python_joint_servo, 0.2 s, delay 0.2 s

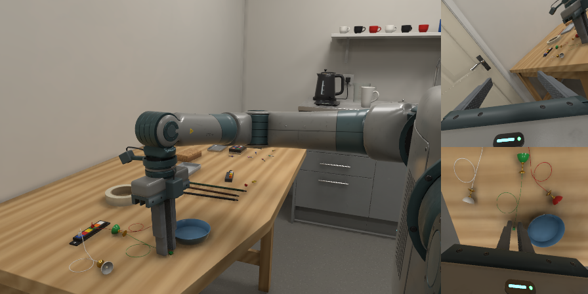R joints 81 23 -80 103 -94 99 85, 561 -53 15, -4 0 -100, -9 -100 0, 17. L joints 2 22 31 132 73 -64 128, 565 346 116, 87 -48 -7, -46 -77 -43, 128. Torso joints 569. Camera 173 477 409, 43 -87 -25, -90 -44 1
right.servo_j([1.420, 0.396, -1.388, 1.797, -1.639, 1.726, 1.479])
right.gripper.move(0.017)
left.servo_j([0.030, 0.379, 0.538, 2.297, 1.274, -1.123, 2.235])
left.gripper.move(0.128)
torso.move(0.569)

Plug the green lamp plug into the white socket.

right.servo_j([1.418, 0.398, -1.394, 1.802, -1.640, 1.719, 1.483])
